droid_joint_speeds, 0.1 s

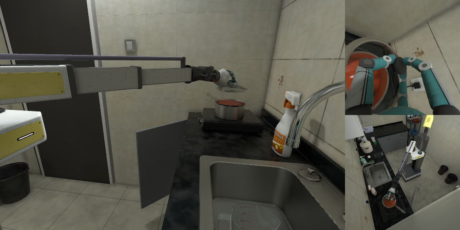R joints -45 195 230 1 -11 61, 838 777 1082, 70 69 -20, 68 -56 47, 22, tips 0 -25 145, 7 4 146, -20 14 145. Torso joints 650. Camera 653 -273 1192, -15 94 -31, 99 16 0

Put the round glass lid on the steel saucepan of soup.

[0.00, 0.000, 0.000, 0.00, 0.03, 0.00, 0.95, 0.000, 0.000, 0.000, 0.000, 0.000, 0.000, 0.000, 0.000, 0.000, -0.072]
